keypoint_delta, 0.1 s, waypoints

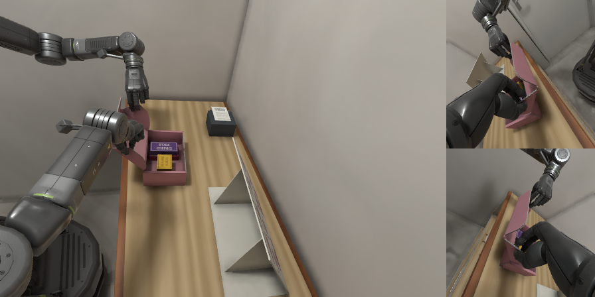R -193 528 546, 9 99 12, -7 -11 99, 0, tips 16 37 123, 25 52 125, 4 48 122, -10 40 60, -21 40 54. L -230 529 772, 12 99 -9, -25 11 96, 0, tips 16 -37 123, 24 -52 125, 5 -48 122, -10 -40 62, -21 -40 56. Base. Camera 716, 12 65 75, 98 -19 0

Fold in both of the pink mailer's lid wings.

R508497533494500474480504481t500522491i496489494m501493496r500501497l500500498 L518497471488500521477504519t502478491i496513494m500505497r500500497l501499499 B500500500
